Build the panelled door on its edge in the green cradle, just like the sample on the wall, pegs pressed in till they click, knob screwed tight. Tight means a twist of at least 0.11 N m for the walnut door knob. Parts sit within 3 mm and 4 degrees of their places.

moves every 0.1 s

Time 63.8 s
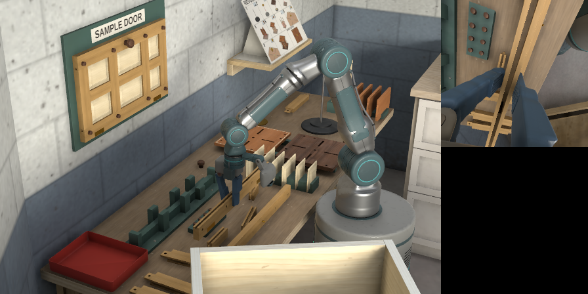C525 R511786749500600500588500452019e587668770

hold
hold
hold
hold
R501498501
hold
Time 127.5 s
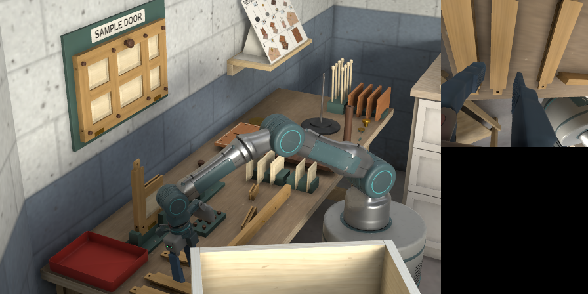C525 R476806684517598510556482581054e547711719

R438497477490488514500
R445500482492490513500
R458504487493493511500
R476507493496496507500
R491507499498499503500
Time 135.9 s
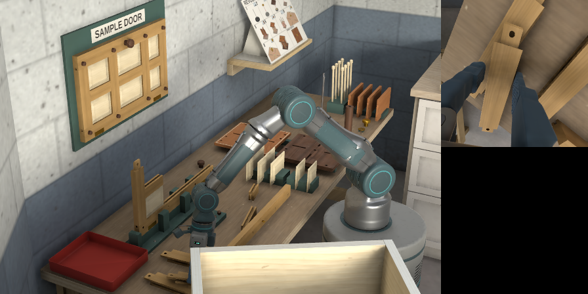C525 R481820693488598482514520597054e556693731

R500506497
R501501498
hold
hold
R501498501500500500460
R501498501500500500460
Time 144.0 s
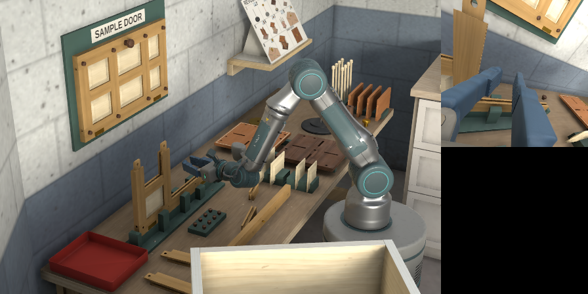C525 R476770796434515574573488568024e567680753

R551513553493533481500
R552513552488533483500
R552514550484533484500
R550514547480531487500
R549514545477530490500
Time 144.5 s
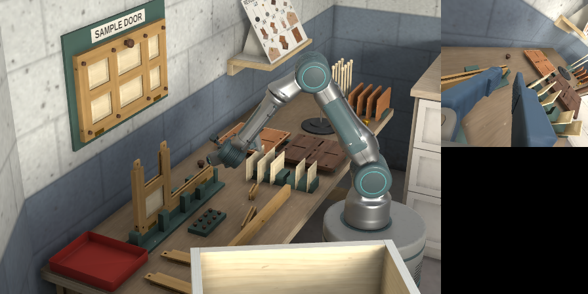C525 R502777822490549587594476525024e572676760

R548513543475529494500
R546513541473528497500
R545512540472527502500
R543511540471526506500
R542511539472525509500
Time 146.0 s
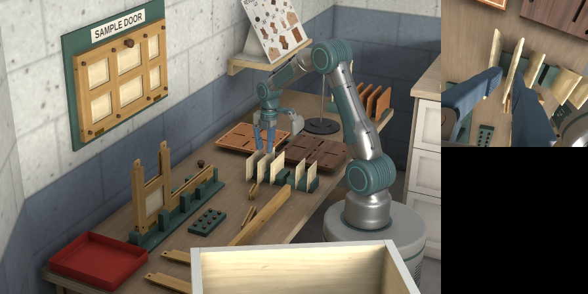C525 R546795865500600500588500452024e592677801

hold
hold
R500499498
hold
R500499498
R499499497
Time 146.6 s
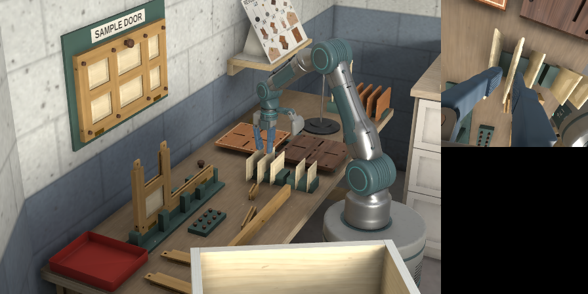C525 R546795865500600499588500452024e592677801

R499499497
hold
hold
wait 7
R503508499
R505519498501499501500
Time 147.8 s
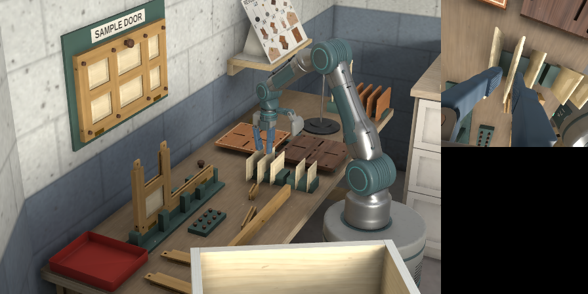C525 R546797864500600500588500452024e592678802

R504526498
R502526499
R500521500
R498514500
R499505499
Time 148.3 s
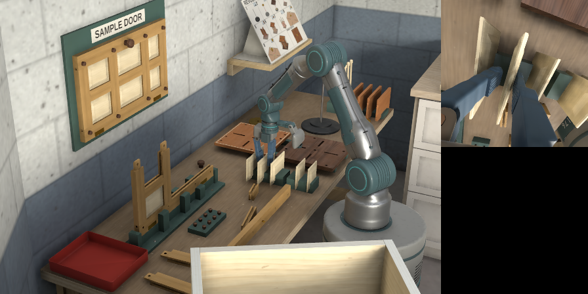C525 R547809864499600500588501453024e589682806

R500501499
hold
R500498499500500500476
R500498499
hold
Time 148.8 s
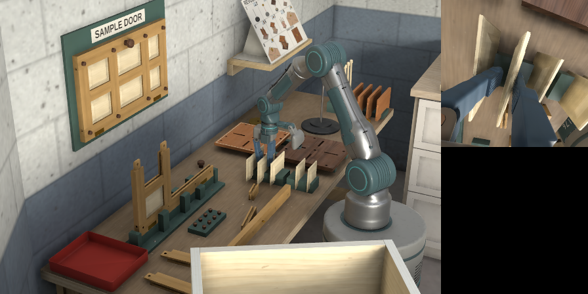C525 R547810864499600500588500453016e589682807

hold
hold
hold
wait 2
R501489499
R500478499
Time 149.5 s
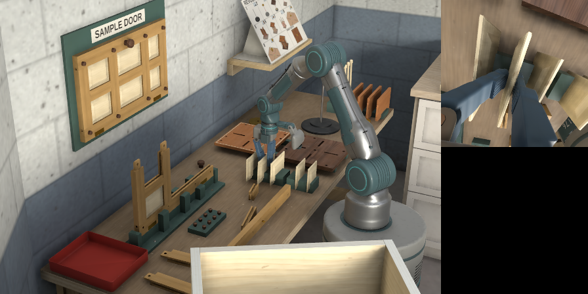C525 R547809864499600500588500453013e589681806

R500466499
R500460499
R497455498
R491453496
R477455491
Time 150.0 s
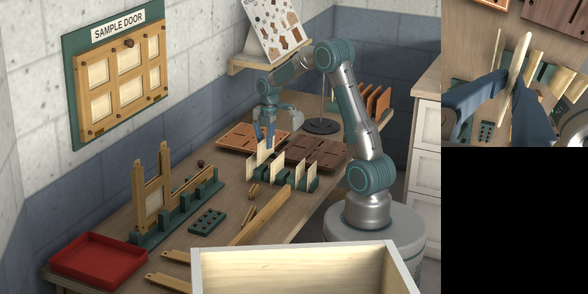C525 R545788864499600500588501453013e594675798

R464461488
R458474486
R460486487
R475494491
hold
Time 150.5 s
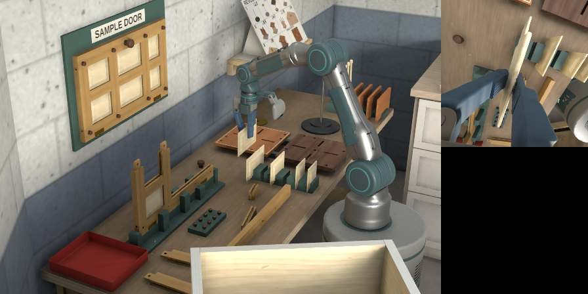C525 R526776858500600500588500453013e588676795

hold
hold
hold
hold
B501503500
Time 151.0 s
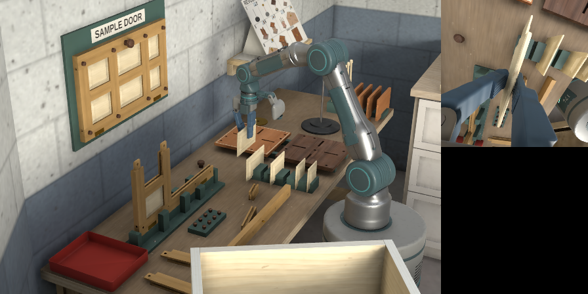C525 R527776858499600500588500453013e588676795

B503512500
B505525500
B507537499
B510547499
B512556499
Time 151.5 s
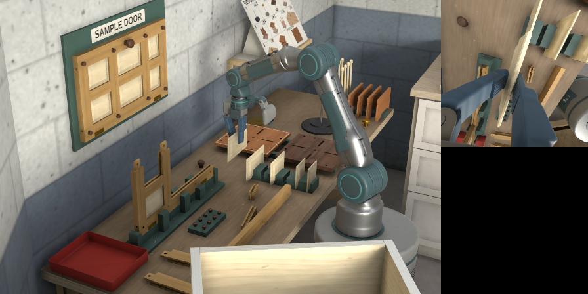C525 R516776844499600500588501453013e579676783

B513561500
B513563500
B513562499
B513559499
B511552499
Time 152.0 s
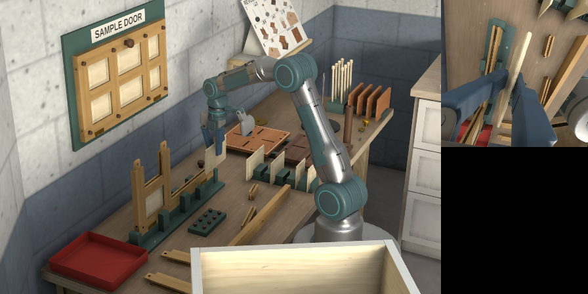C525 R495776819499600500588501452013e559676758

B509542500
B506530500
B504517500
hold
hold
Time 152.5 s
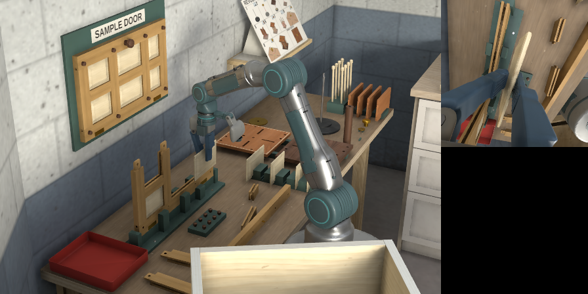C525 R488776810500600500588500452013e550676746

hold
hold
hold
R484503493
R466507488
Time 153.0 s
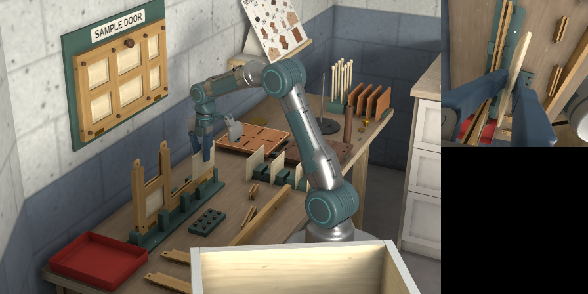C525 R484777809499600500588500452013e548677747

R453511484
R453512483500500500500
R467513485
R482514488
R494510492500500501500
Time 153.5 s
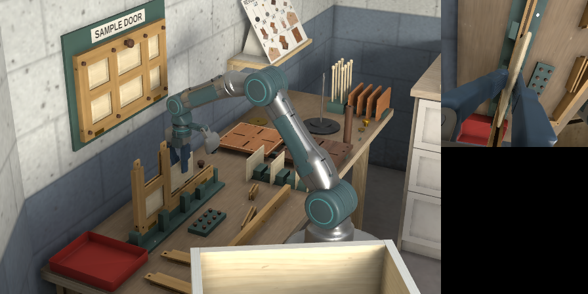C525 R467785802500600500588500452013e536684748

R498506494
R500502497
hold
hold
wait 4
R501502499
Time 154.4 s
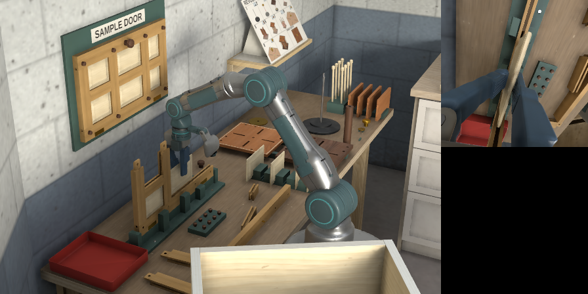C525 R466787802500600500588500452013e535684748

R501505498
R500507498
R499505497500500500500
R499503495
R498501494
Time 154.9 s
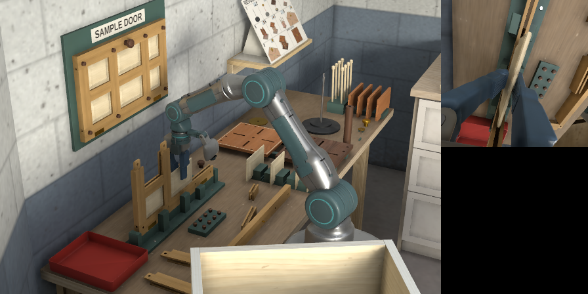C525 R466790801500600500588500452013e534685749

R498500494
R498500495
R499500496
hold
hold
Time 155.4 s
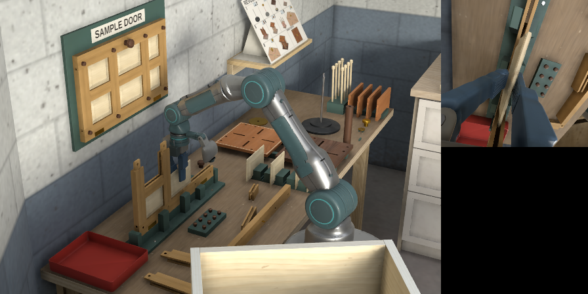C525 R465791799500600499588500452013e534685748

hold
R501499499500500500510
hold
hold
hold
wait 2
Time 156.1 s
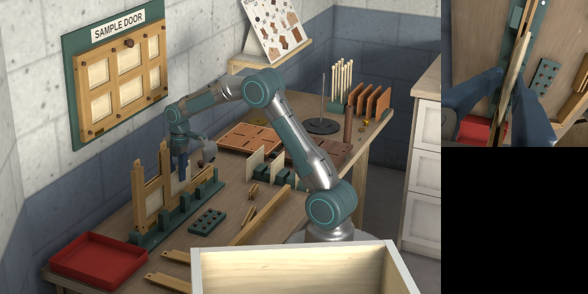C525 R465791799500600499588500452023e534685748

hold
hold
R502491499
R503482498
R502468498
R504460499500500500511
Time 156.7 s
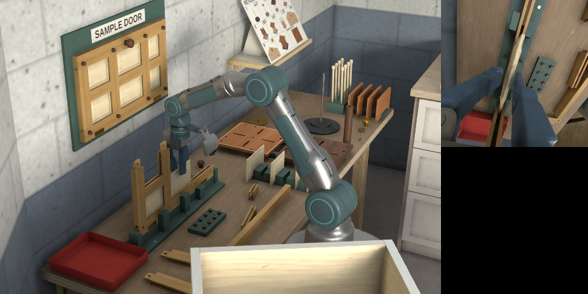C525 R466782798500600500588500452023e536683746

R523464496500498500500
R545474492500497500500
R559486489500496500500
R563497488500495500500
R563511488500495499500
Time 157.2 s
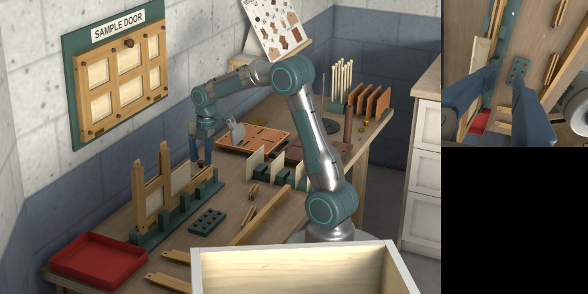C525 R491774794499600500591501458034e554671737

R562520488500495499500
R560529488500495499500
R557535489500495499500
R552542490500495499500
R547546491500495499500
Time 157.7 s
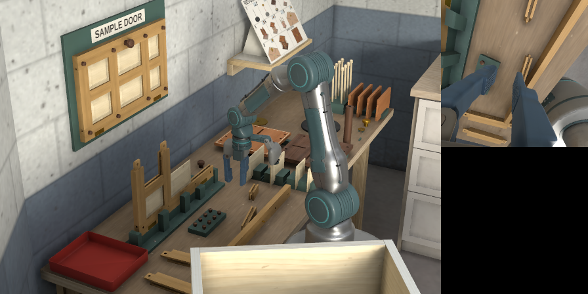C525 R520792788499600499594501467034e566667732

R538544492500496499500
R528539493501497499500
R515528496501498499500
R506516498
R501506499
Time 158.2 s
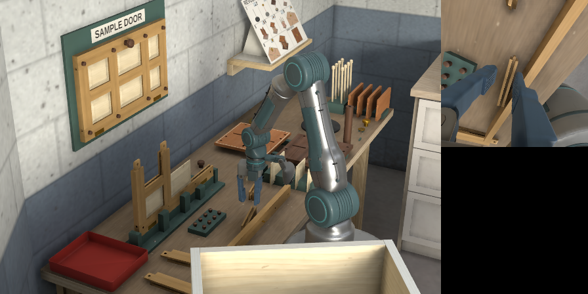C525 R530808786500600500596500471034e564669739

hold
hold
hold
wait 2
R502505499500500501500
R503511498
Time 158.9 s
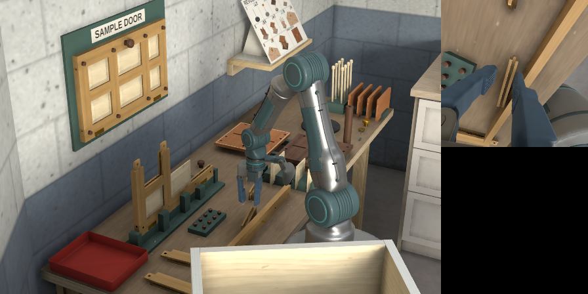C525 R530809786500600500596500471034e564669740

R503518498500500501500
R502522498
R502524499
R500522499
R499515499
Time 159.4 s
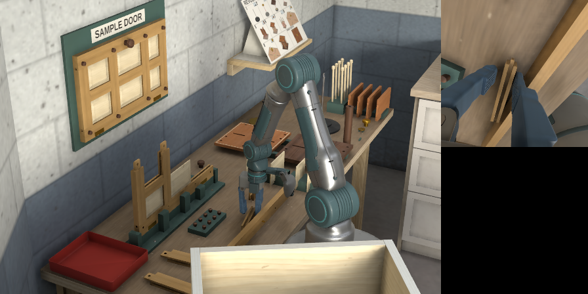C525 R531821786499600500596501471034e558674748

R498508500
R498503500
hold
hold
R501498499500500501466
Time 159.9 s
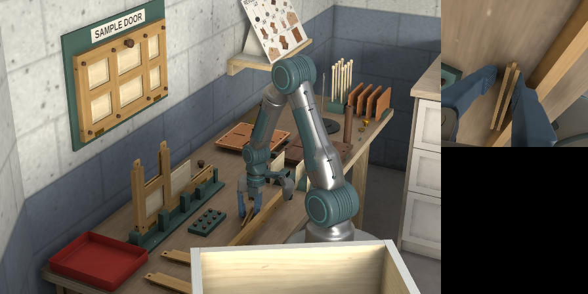C525 R530824786499600500596501471034e557675750

hold
hold
hold
hold
hold
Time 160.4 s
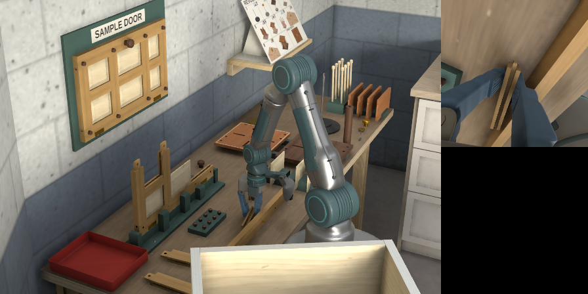C525 R530823786498600500596502471018e557675750

hold
hold
R500490499
R500480499
R499470500
R495465502
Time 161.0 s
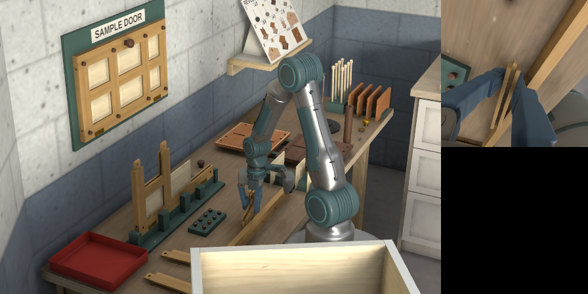C525 R530815787498600500596502471018e561672745

R480465510
R465470518
R460475521
R465479518500500500500
R479487510
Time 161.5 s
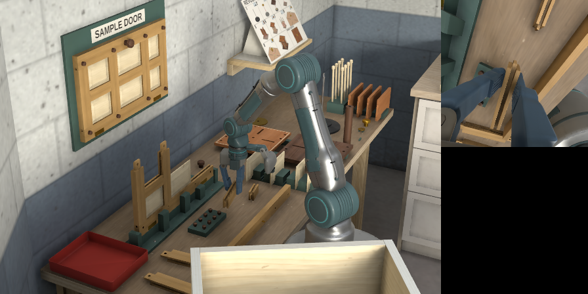C525 R513801796499600500596501471018e559671742

hold
hold
hold
R501498499
R500494499e499496501
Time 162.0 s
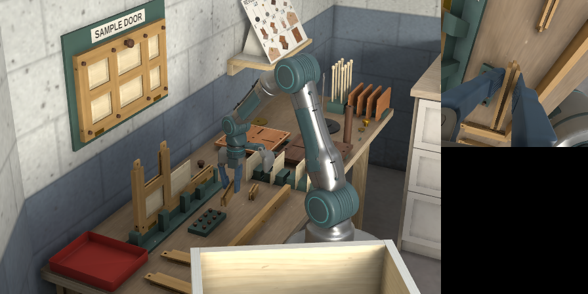C525 R513801796499600500596501471018e558671742

R500486499e499488501
R500478499e499481501
R501473499e501477499
R501472499e501478499
R501475499e500479500
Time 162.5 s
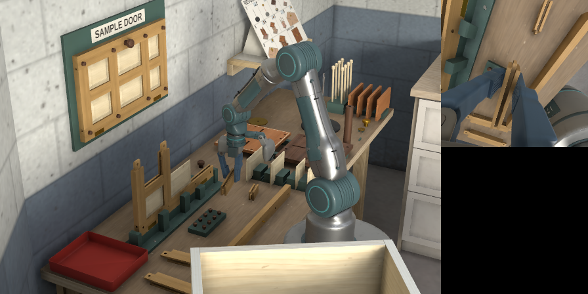C525 R513789796499600500596501471018e559662741

R500478499e499480501
R500479499e498480502
R500481499e497480503
R501487499e496485504
R501495499
